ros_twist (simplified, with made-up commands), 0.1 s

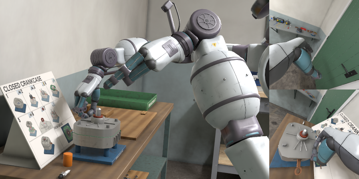R 790 35 980, 0 1 -100, 36 93 1, 0, tips 24 42 133, 27 72 136, 9 54 93. L 532 589 1230, 79 5 -61, 9 -100 4, 68, tips 21 2 153, 21 -118 155, 9 -54 93. Base. Camera 272 1553 1380, 21 -96 -17, -97 -23 7

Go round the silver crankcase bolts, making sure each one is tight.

right_twist: {linear: {x: 0.000, y: -0.005, z: 0.005}, angular: {x: 0.00, y: 0.01, z: -0.37}}
right_gripper: {position: 0.000}
right_thumb: {thumb_x: 0.000, thumb_y: -0.015, thumb_z: 0.000}
right_index: {index_x: -0.004, index_y: 0.010, index_z: 0.002}
right_middle: {middle_x: 0.000, middle_y: 0.000, middle_z: 0.000}
left_twist: {linear: {x: 0.000, y: 0.000, z: 0.000}, angular: {x: 0.00, y: 0.00, z: 0.00}}
left_gripper: {position: 0.068}
left_thumb: {thumb_x: 0.000, thumb_y: 0.000, thumb_z: 0.000}
left_index: {index_x: 0.000, index_y: 0.000, index_z: 0.000}
left_middle: {middle_x: 0.000, middle_y: 0.000, middle_z: 0.000}
cmd_vel: {linear: {x: 0.000, y: 0.000}, angular: {z: 0.00}}
